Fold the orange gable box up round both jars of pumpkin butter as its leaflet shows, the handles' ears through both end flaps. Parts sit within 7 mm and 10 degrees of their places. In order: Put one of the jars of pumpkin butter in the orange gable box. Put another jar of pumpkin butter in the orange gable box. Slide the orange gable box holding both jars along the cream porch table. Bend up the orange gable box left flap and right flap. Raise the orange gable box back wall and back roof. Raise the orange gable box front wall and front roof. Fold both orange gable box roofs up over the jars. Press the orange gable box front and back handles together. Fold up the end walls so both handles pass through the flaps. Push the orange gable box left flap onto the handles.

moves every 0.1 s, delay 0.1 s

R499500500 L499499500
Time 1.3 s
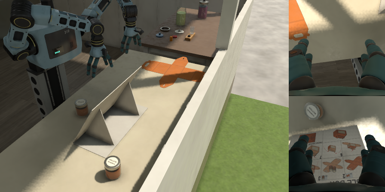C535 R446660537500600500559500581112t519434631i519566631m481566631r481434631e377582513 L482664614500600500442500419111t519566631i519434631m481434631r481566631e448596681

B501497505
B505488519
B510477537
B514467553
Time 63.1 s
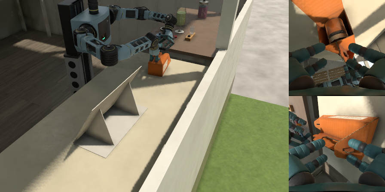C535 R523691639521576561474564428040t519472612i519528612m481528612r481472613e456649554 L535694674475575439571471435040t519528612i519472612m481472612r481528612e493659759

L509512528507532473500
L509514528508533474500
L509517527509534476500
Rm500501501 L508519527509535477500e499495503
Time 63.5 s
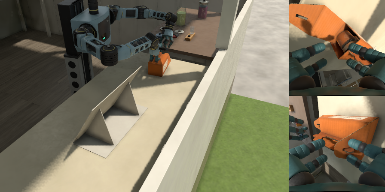C535 R523691639521576561474564428040t519472612i519528612m481528612r481472613e456649554 L539698684481586453530460414040t519528612i519472612m481472612r481528612e493657760

L508523527510535479500
L508528527510534481500
L508537527508526486500
L507544524505516492500
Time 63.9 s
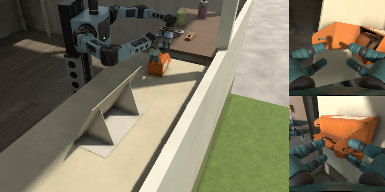C535 R523691639521577561474564428040t519472612i519528612m481528612r481472613e456649554 L542705693488594469483468407040t519528612i519472612m481472612r481528612e492656761

L504545516
L500538506
L497524494497500500500
L495511487494500501500
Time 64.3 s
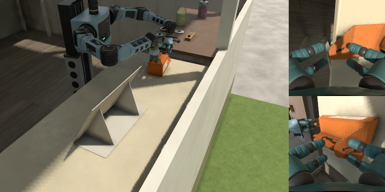C535 R523691639521577561474564428040t519472612i519528612m481528612r481472613e456649554 L544720699490596475468473409040t519528612i519472612m481472612r481528612e491660762

Rm500502501 L493502483491500502500
L492498482490500503500
L492498482490500504500
L494496484491500503500
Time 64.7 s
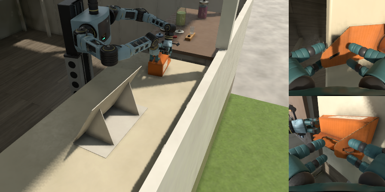C535 R523691639521576561474564428040t519472612i519528612m481528612r481472613e456649554 L542723694488594467469465412040t519528612i519472612m481472612r481528612e491662761

L495490488493500502500
L496482492495500502500
Rm500502502 L497471493495500502500
L496463491494500502500
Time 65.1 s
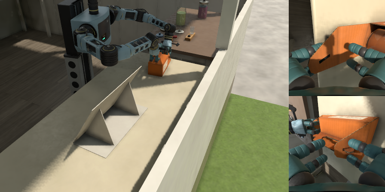C535 R523691639521577561474564428040t519472612i519528612m481528612r481472613e456649554 L541720690485590459470457415040t519528612i519472612m481472612r481528612e491663761

L495458486493500502500
L492458481493500502500
L491460475493500503500
Rm500502501 L489463471493500503500
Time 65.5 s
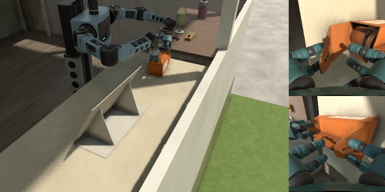C535 R523691639521577561474564428040t519472612i519528612m481528613r481472613e456649554 L539707685484587453471450418040t519528612i519472613m481472612r481528612e491660762

L488468467493500503500
L487472464493500503500
L486477461493500503500
L485483461493500502500e509498487
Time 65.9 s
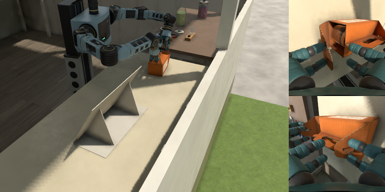C535 R523691639521577561474564428040t519472612i519528612m481528613r481472613e456649554 L536695674481582446473443422040t519528612i519472613m481472612r481528612e493659759

L486489465494500502500
L488493471495500501500
L492497479496500501500
L495500486
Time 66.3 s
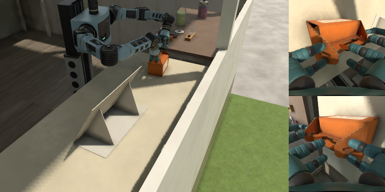C535 R523691639521577561474564428040t519472612i519528612m481528613r481472613e456649554 L531690662479578441475437426040t519528612i519472613m481472612r481528612e496659754

L496501491
L496502493
L496502493
L497502493
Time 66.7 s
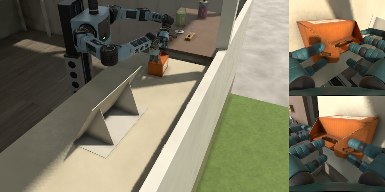C535 R523691639521577561474564428040t519472612i519528612m481528613r481472613e456649554 L530690658479577439475436428040t519528612i519472612m481472612r481528612e497659753

hold
hold
hold
R497496493t500488512i500514515m500517516r500486515 L500496505t500511511i500485515m500485515r500513514
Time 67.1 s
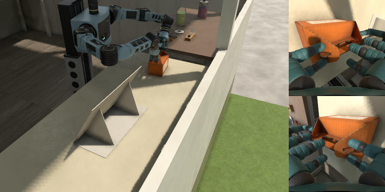C535 R523691639521577561474564428040t519472612i519528612m481528613r481472613e456649554 L530691657479577439475436427040t519528612i519472613m481472612r481528612e498659752

R494490485t500477518i500527519m500534519r500473518 L503491513t500523519i500468520m500468520r500527519
R491481476t500468516i500534516m500539515r500468515 L506482522t500535516i500461516m500461516r500532516
R490471472i500523507m500523506r500477507 L509472527i500476507m500476507r500522507
R490463471i500515501m500510500r500486502 L509463529i500489500m500488500r500514502
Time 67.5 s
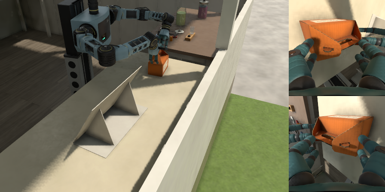C535 R522687634521576561474565428097t519443631i519556631m481562632r481445631e453648552 L531687661479577439475436428103t519558631i519439632m481439632r481555631e497659754

R489460474t500494500m500501500r500492500 L508460527i500498499m500498499r500508500
R491464477 L507464524
R493470480i500501500 L506470520
R495480487 L503481513
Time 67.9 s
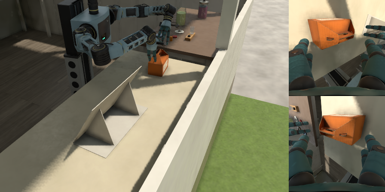C535 R518674625522576561475565428112t519434632i519566631m481566632r481434631e446645547 L534675670479576439475436428111t519566631i519434632m481434631r481566631e495654757

R497490493
L500497502
hold
hold
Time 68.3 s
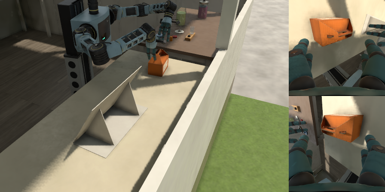C535 R518671623521576561475565428112t519434632i519566631m481566632r481433631e445643546 L535671673479576439475436428111t519566631i519434631m481434631r481567631e495652758

hold
hold
hold
L499500501
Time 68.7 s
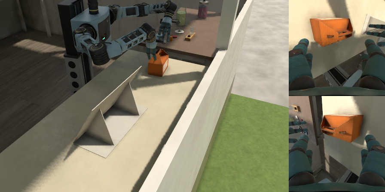C535 R518671623521576561474565428112t519434632i519566631m481566632r481433631e445643546 L535671673479576439475436428111t519566631i519434631m481434631r481567631e495652758

hold
hold
hold
hold
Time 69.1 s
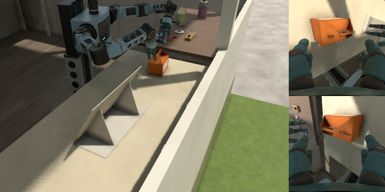C535 R518671623521576561474565428112t519434632i519566631m481566632r481433631e445643546 L535671673479576439475436428111t519566631i519434631m481434631r481567631e495652758

done
